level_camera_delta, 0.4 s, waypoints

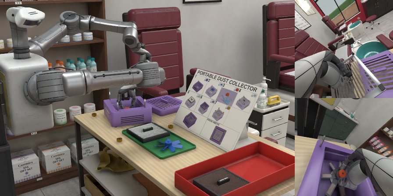R -113 607 1723, 1 100 0, -98 1 18, 23, tips 15 30 134, 26 68 135, 7 69 136, -11 43 71. L -17 465 1956, 0 100 0, -60 0 -80, 7, tips 16 -37 134, 26 -60 135, 6 -60 134, -11 -47 60. Base. Camera 669, 0 31 95, 100 1 0

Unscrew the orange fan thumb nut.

R500500501500407501482t501514497i498494498m499491497r500500497 L500501501500500500493t501479492i498510496m500511494r500501500 B500500500
